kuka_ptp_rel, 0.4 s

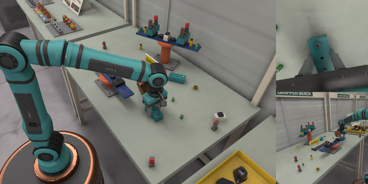R joints 22 -1 110 0 71 -119, 594 -212 24, 0 0 -100, -99 -13 0, 44. Base. Camera 221 -806 787, 32 67 -67, 90 -44 0

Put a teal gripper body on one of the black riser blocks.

PTP_REL {A1 -0.51, A2 -1.66, A3 -4.35, A4 0.02, A5 6.08, A6 3.55}
GRIP(33.8)
